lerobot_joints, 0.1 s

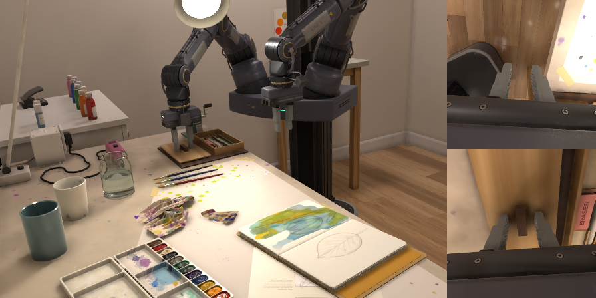R joints -25 73 -28 50 8 65 129, 633 -53 29, 0 0 -100, -88 47 0, 36. L joints 19 40 26 88 -42 63 -96, 522 247 95, -1 0 -100, 87 -49 0, 28. Torso joints 445. Base. Camera 1643 876 482, -75 -57 -33, -58 81 -8
{"right_j1.pos": -24.8, "right_j2.pos": 72.9, "right_j3.pos": -27.7, "right_j4.pos": 50.0, "right_j5.pos": 7.8, "right_j6.pos": 64.8, "right_j7.pos": 129.2, "right_grip.pos": 33, "left_j1.pos": 19.2, "left_j2.pos": 40.3, "left_j3.pos": 25.6, "left_j4.pos": 87.9, "left_j5.pos": -41.6, "left_j6.pos": 62.6, "left_j7.pos": -95.6, "left_grip.pos": 25, "t1.pos": 445.2, "forward.pos": 0.0, "left.pos": 0.0, "turn_left.pos": 0.0}

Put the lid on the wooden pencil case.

{"right_j1.pos": -24.9, "right_j2.pos": 72.9, "right_j3.pos": -27.7, "right_j4.pos": 49.9, "right_j5.pos": 7.8, "right_j6.pos": 64.8, "right_j7.pos": 129.2, "right_grip.pos": 0, "left_j1.pos": 19.2, "left_j2.pos": 40.3, "left_j3.pos": 25.6, "left_j4.pos": 87.9, "left_j5.pos": -41.6, "left_j6.pos": 62.6, "left_j7.pos": -95.6, "left_grip.pos": 25, "t1.pos": 445.2, "forward.pos": 0.0, "left.pos": 0.0, "turn_left.pos": 0.0}
